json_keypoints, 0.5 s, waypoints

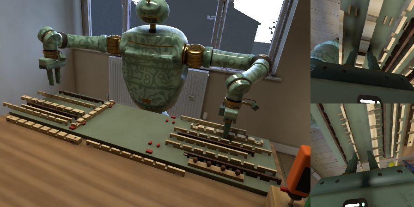R 479 -359 904, 0 0 -100, 100 0 0, 30. L 396 463 812, 0 0 -100, 100 0 0, 32. Base. Camera 1196 416 1231, -87 -30 -39, -36 93 8
{"right": {"points": [479.5, -359.1, 1023.7, 454.6, -358.7, 903.7, 504.4, -358.8, 903.7]}, "left": {"points": [396.2, 462.9, 931.7, 422.1, 462.7, 811.7, 370.1, 462.8, 811.7]}, "base": [0.0, 0.0, 0.000]}

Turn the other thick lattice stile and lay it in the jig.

{"right": {"points": [479.7, -359.1, 1023.6, 454.7, -358.8, 903.6, 504.5, -358.8, 903.6]}, "left": {"points": [396.7, 461.8, 947.8, 406.6, 461.8, 827.7, 386.3, 461.7, 827.8]}, "base": [0.0, 0.1, 0.000]}
